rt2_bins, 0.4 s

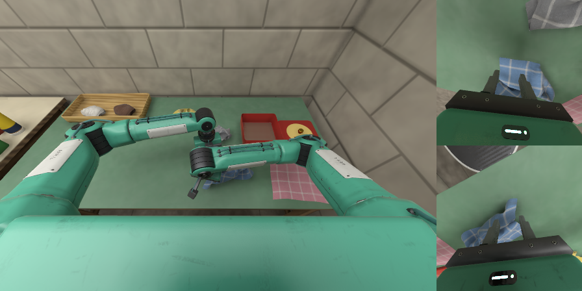R 375 41 69, 15 -4 -99, 21 98 0, 44. L 487 43 70, -15 -3 -99, 25 -97 0, 45. Base. Head 0 54. Camera 128 0 660, 58 0 -81, 0 -100 0

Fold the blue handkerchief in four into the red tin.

0 127 132 126 128 127 120 153 128 125 127 129 128 126 151 128 128 128 128 128
